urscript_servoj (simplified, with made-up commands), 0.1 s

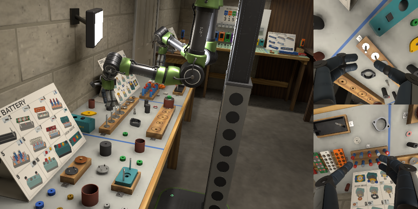R joints 24 -9 119 -37 -92 -119, 363 -420 209, 1 0 -100, 5 100 0, 60, tips 0 -39 145, 12 38 147, -12 38 147. L joints 10 -4 103 34 -77 121, 477 228 140, 0 0 -100, 67 -74 0, 33, tips 0 26 130, 12 -24 131, -12 -24 131. Torso joints 836. Base. Camera -20 1389 648, 20 -91 -36, -97 -24 8
right: servoj([0.4254, -0.1612, 2.0788, -0.6376, -1.6047, -2.0721])
right: rq_move(133)
right: set_thumb([0.000, -0.039, 0.145])
right: set_index([0.012, 0.038, 0.147])
right: set_middle([-0.012, 0.038, 0.147])
left: servoj([0.1683, -0.0753, 1.7925, 0.5905, -1.3402, 2.1114])
left: rq_move(188)
left: set_thumb([0.000, 0.026, 0.130])
left: set_index([0.012, -0.024, 0.131])
left: set_middle([-0.012, -0.024, 0.131])
set_torso([0.836])
set_base([0.000, 0.000, 0.0000])

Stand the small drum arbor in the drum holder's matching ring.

right: servoj([0.4249, -0.1604, 2.0777, -0.6379, -1.6048, -2.0717])
right: set_thumb([0.000, -0.039, 0.146])
left: servoj([0.1692, -0.0768, 1.7472, 0.5942, -1.2977, 2.0910])
left: set_thumb([0.000, 0.026, 0.129])
left: set_index([0.012, -0.025, 0.131])
left: set_middle([-0.012, -0.025, 0.131])
set_base([0.000, 0.000, -0.0001])
